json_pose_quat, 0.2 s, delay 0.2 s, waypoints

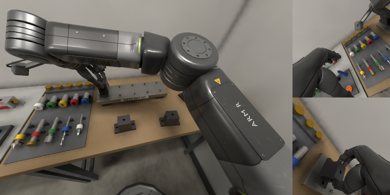R 581 63 99, 0 -42 -91, 100 0 1, 38, tips 15 19 124, 24 73 126, 6 73 126, -10 43 56, -22 42 51. L 387 325 212, 0 0 -100, -100 0 0, 96, tips 15 12 123, 21 -106 124, 4 -106 125, -13 -107 122, -28 -104 102. Base. Head -15 31. Camera 220 -20 359, 66 -22 -72, -24 -97 7
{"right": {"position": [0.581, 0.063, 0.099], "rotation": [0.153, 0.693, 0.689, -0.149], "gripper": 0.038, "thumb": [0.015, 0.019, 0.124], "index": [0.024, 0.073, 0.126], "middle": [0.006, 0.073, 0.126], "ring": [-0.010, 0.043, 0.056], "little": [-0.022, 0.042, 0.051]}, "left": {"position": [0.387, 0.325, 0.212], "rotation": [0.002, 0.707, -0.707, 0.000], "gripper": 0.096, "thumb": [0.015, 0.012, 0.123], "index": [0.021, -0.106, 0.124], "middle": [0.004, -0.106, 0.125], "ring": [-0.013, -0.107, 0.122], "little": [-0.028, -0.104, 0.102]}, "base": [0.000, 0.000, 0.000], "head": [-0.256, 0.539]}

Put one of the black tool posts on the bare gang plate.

{"right": {"position": [0.581, 0.064, 0.098], "rotation": [0.154, 0.693, 0.689, -0.149], "gripper": 0.023, "thumb": [0.015, 0.045, 0.117], "index": [0.023, 0.060, 0.122], "middle": [0.006, 0.059, 0.121], "ring": [-0.010, 0.044, 0.056], "little": [-0.021, 0.040, 0.052]}, "left": {"position": [0.386, 0.325, 0.212], "rotation": [0.001, 0.707, -0.707, 0.000]}, "base": [0.000, 0.001, -0.001]}
